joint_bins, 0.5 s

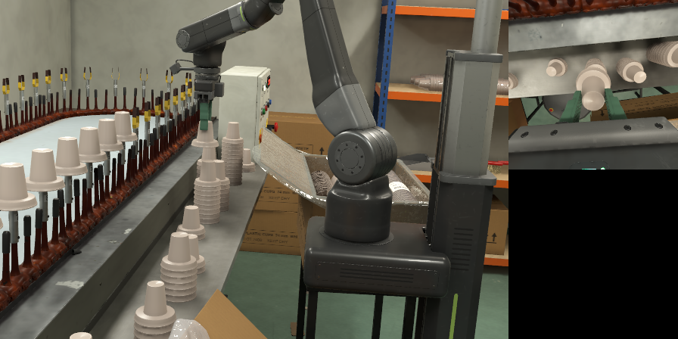R joints 31 32 79 0 69 -31, 462 -314 155, 0 0 -100, 0 -100 0, 37. Torso joints 436. Base. Camera 156 1491 454, 9 -97 -22, -99 -10 5

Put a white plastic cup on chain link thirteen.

103 129 74 128 181 153 74 128 128 128 128
